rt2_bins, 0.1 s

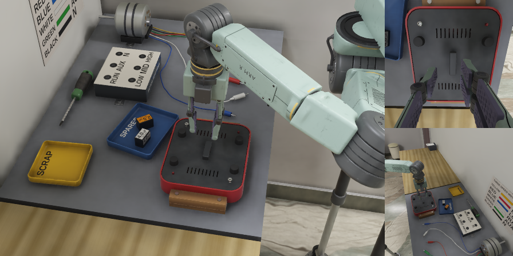R 564 64 124, 1 0 -100, -96 26 -1, 36. Base. Camera 659 885 886, -6 -73 -68, -100 8 0

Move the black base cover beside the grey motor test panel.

0 127 129 128 128 128 128 178 128 128 128
